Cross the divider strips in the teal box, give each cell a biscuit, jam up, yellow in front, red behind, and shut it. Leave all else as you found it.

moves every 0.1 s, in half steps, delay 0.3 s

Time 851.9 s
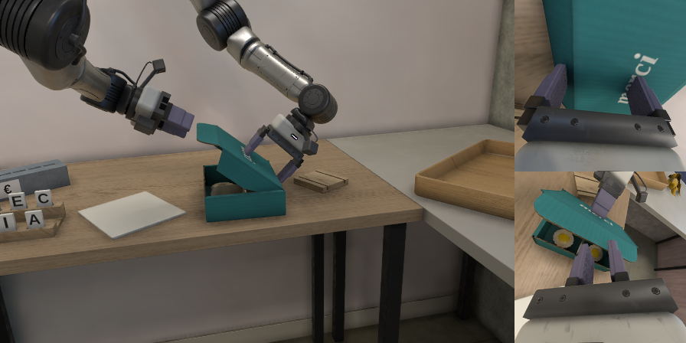C519 R463552478584553513542453422024e430497396 L500578485431572491429431490090e479501533

R507496511541540532500
R505496508531530524500
R502498505518516515500
hold
R500500500
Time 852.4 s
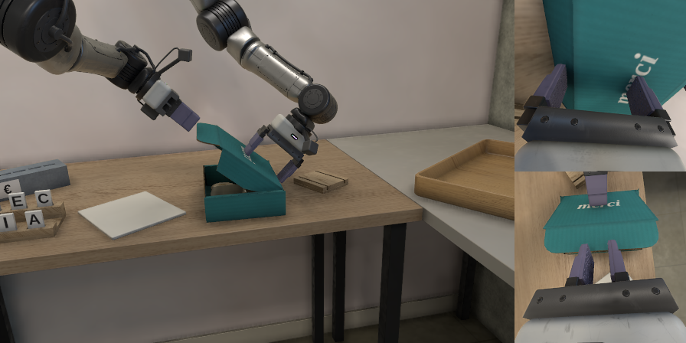C519 R465551480568573509516497401024e425494398 L500578485431572491429431490090e479501533

hold
R500502500
R506508500
R513516500501502498500
R511518500500502496500
R504518500500500496500
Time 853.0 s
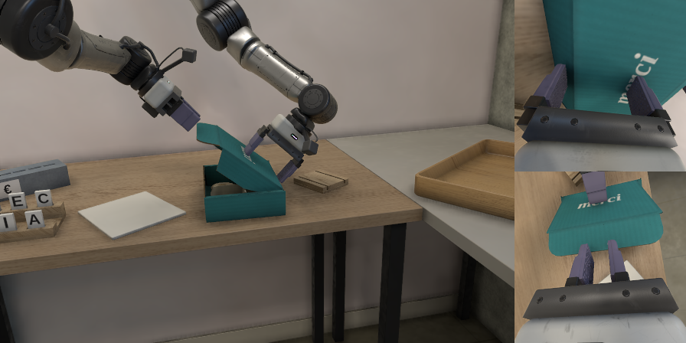C519 R465551481566574510514500401024e425494398 L500578485431572491429431490090e479501533

R498520499501498492500
R500524500502500490500
R500526500502500488500
R502526501502500488500
R504526501502500488500
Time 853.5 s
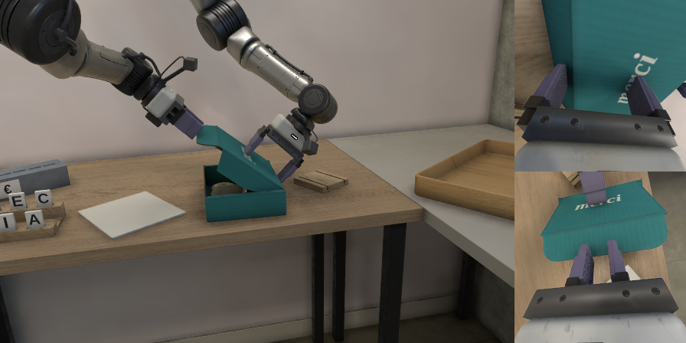C519 R466556480570570510513500401024e428496399 L500578485431572491429431490090e479501533

R510526502500500487500
R512526502500500487500
R515524501502500488500
R518522503502500490500
R521520501500500489500
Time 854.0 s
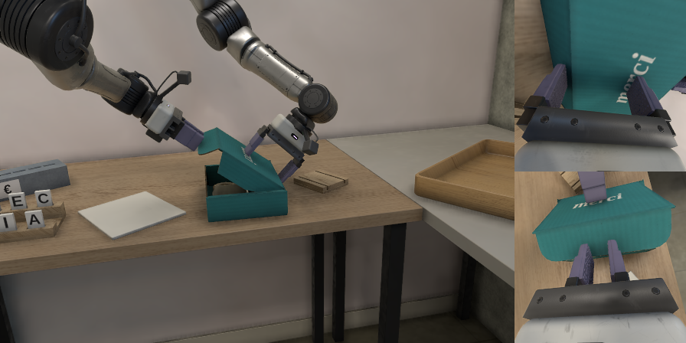C519 R467563481578562511513500401024e431499402 L501578485432572491428431490090e479501533

R520518503500500487500
R518514503502500488500
R515508501501500492500
R510506502
R504508500499500504500 L496502499501500498500
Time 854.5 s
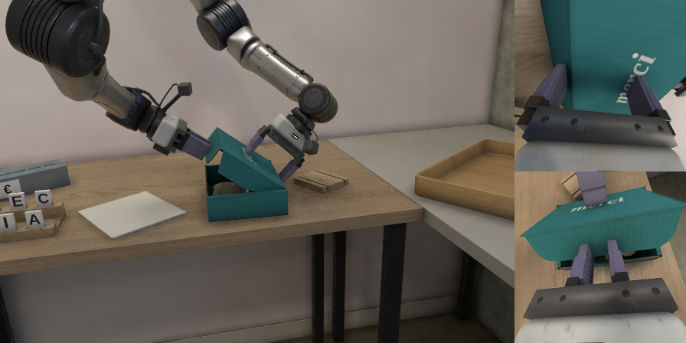C519 R470567481583554511513500401024e435502405 L501578485432573491428431490090e479501534

R498510499500500513500 L494502498500500494500
R494516498498500523500 L492504499502500490500
R493522497495500530500 L492506499501500485500
R493524497496500535500 L490508498502500484500
R494524500496500535500 L490508498502500484500
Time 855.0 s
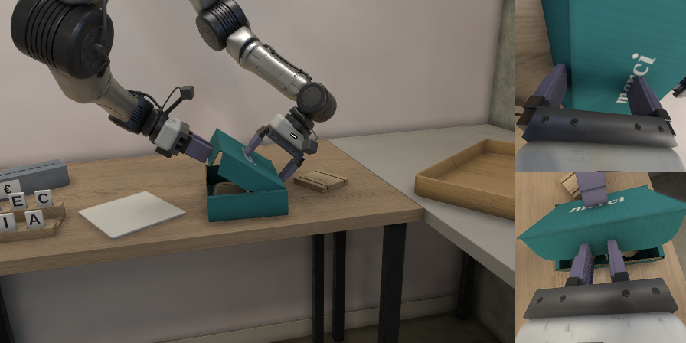C519 R470569481580559511513501401024e435501405 L500578485435576491425435490090e478501535

R496524499496500535500 L490508498502502484500
R496524499496500535500 L490508498502500484500
R496522499496500535500 L490508498502500484500
R496522499496500535500 L488508498502500484500
R497522501496500533500 L488510498502500484500
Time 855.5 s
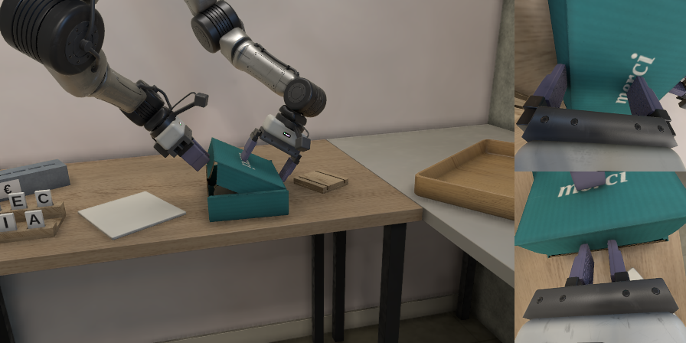C519 R468574481561578509513500401024e432500405 L500580485447585493416447489090e475502540

R500522500497500531500 L489510500503500482500
R498522499497500526500 L489510500503500482500
R498524499497500518500 L490510498502500484500
R497520501498500510500 L490508498500502487500
R500516500 L492508499502502490500
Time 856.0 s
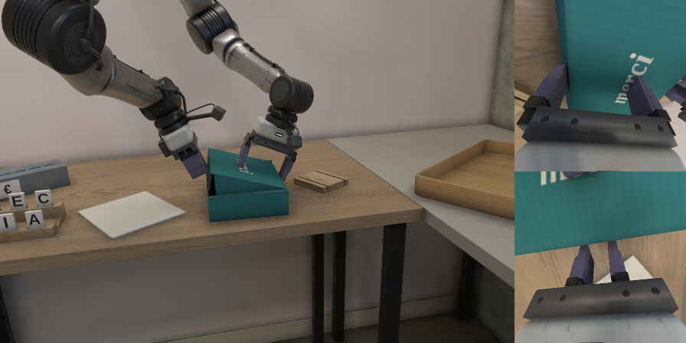C519 R466579480537593505513500401024e432500406 L499581485462592495409462487090e471503544

hold
R502502501
hold
hold
R489496500
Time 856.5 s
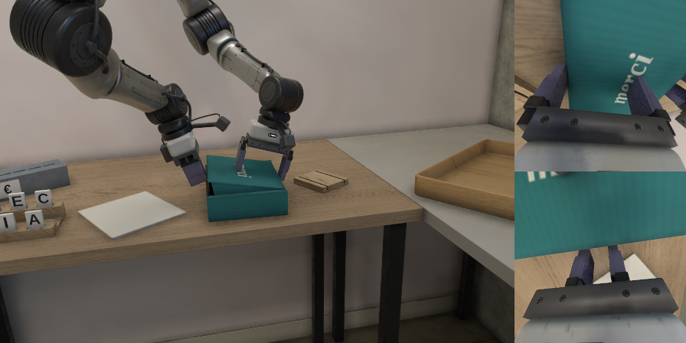C519 R465583480530595504513500401024e434501408 L498582485471596496405470488090e468504547

R476492495500500500540e491494490
R469480480500500500540
R473468462500500500540
R479454443500500500540 L498504499500500496500
R482446434500500500540 L498506499501500492500e499498508
R488452440500500500540 L496508499502500488500
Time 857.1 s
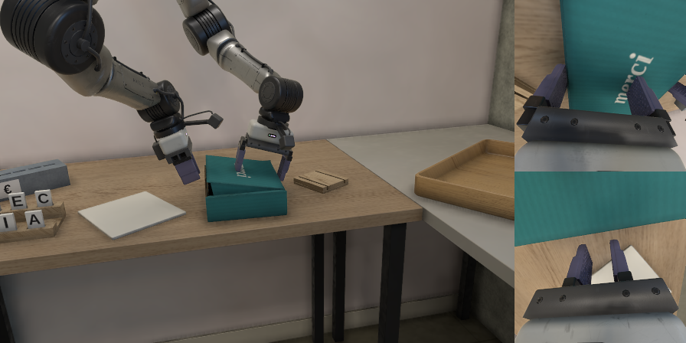C519 R460579477531595504513500401038e430499403 L498582485470595496405470488090e468504546

R492466459500500500538 L498508499503500482500
R497484480 L497508501501500479500
R498494493 L497510501501500479500
L497510501503500480500
L499510502503500480500
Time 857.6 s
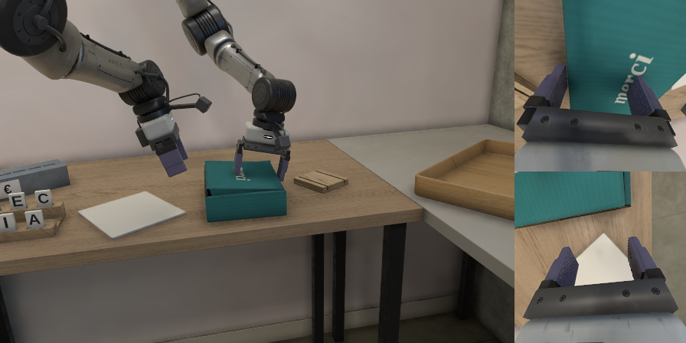C519 R457570464530595504513501401083e426492390 L497584485481598497403481487090e466504549

L497508501502500484500
L498508499502500488500
hold
hold
L498512499500500496500
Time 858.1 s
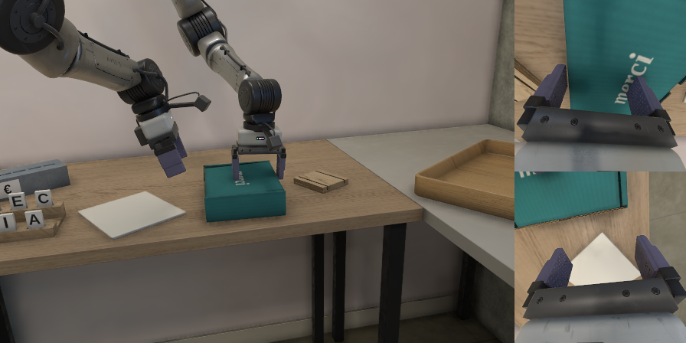C519 R457569465530595504513500401094e426492390 L497584485495600499401495487090e463505550

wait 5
R497500497
hold
hold
hold
L504500501
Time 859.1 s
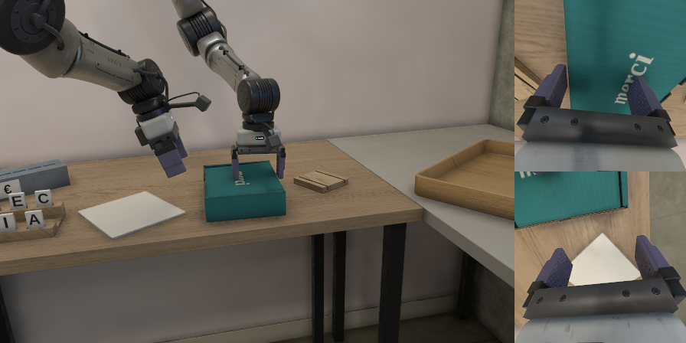C519 R457569464530595504513500401094e426492390 L497584485495600499401495487090e463505550

L510484502501500496504
L522456504
L535432504
L548420507
L557420506
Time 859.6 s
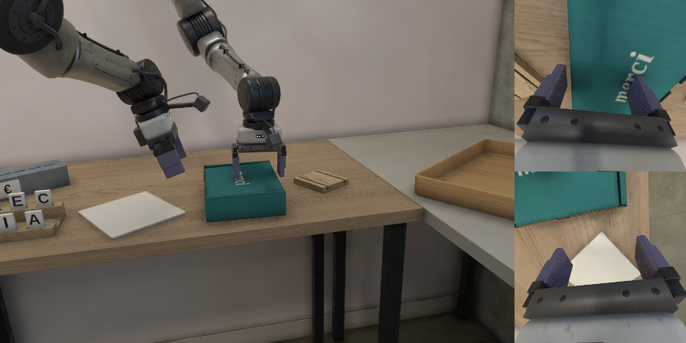C519 R457569464530595504513500401094e426492390 L499580485496600500401496487090e464504552

L553434507
L539454504
L518478503
L506492500
hold
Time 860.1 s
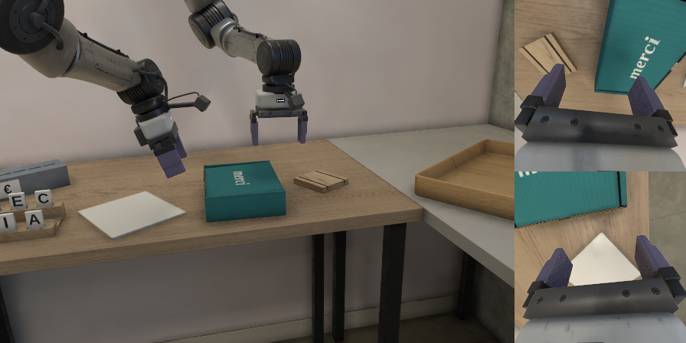C519 R457569464530595504513500401094e426492390 L511563487497600500401497487094e472500555

hold
hold
hold
hold
hold
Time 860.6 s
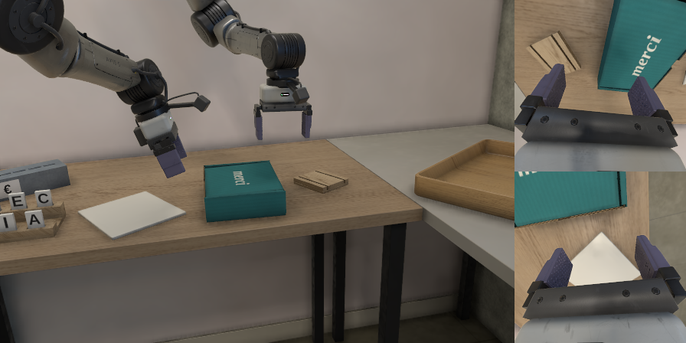C519 R457569464530595504513500401094e426492390 L512562487497600500401497487094e472499556

hold
hold
hold
hold
hold
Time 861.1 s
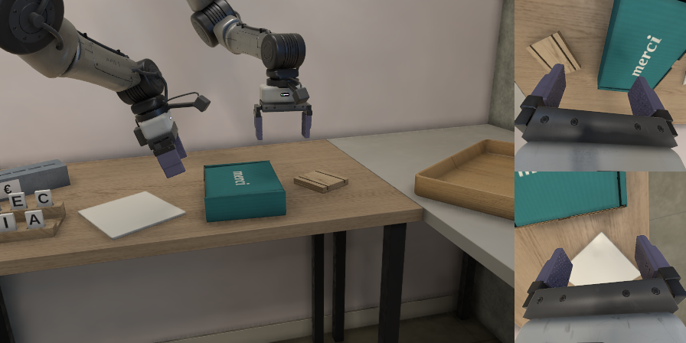C519 R457569464530595504513500401094e426492390 L512562487497600500401497487094e472499556

done
